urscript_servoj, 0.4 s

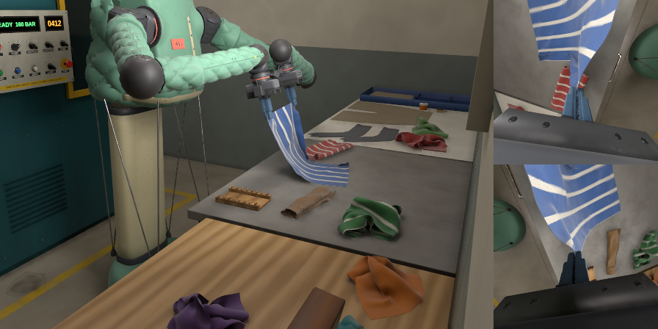R joints 76 45 -85 132 64 -91 -8, 601 -103 1024, 26 1 -96, 96 6 26, 2. L joints 55 42 -61 134 55 -112 -15, 586 131 1032, 27 9 -96, -96 3 -27, 2. Torso joints 757. Base. Camera 1350 -1549 1393, -47 82 -32, 86 51 2
servoj([1.3245, 0.7916, -1.4810, 2.3063, 1.1111, -1.5880, -0.1377]) # right
rq_move(251) # right
servoj([0.9547, 0.7261, -1.0681, 2.3446, 0.9675, -1.9617, -0.2553]) # left
rq_move(251) # left
set_torso([0.757])
set_base([0.000, 0.000, 0.0000])

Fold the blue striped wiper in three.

servoj([1.3992, 0.7970, -1.4055, 2.2649, 1.3544, -1.6522, -0.1881]) # right
rq_move(254) # right
servoj([1.1946, 0.7360, -1.1658, 2.2903, 1.2835, -1.9200, -0.1057]) # left
rq_move(252) # left
set_torso([0.756])
set_base([0.000, 0.000, 0.0001])
